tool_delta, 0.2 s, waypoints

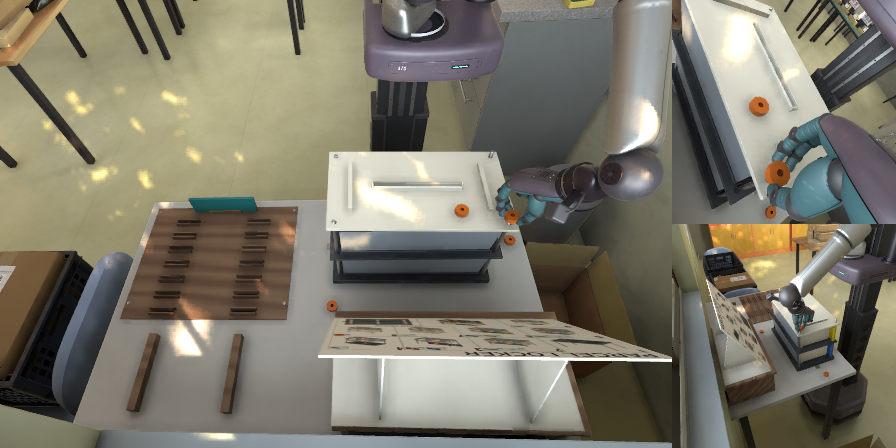R 317 650 464, 0 100 0, -59 0 81, 19, tips 15 29 124, 24 64 126, 6 62 125, -10 43 56, -22 42 51. Base. Camera 917, -5 82 57, 100 6 0

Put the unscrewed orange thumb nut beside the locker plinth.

R501499494500500501486t504519494i498489497m500492497r500499501l501499501 B500500500
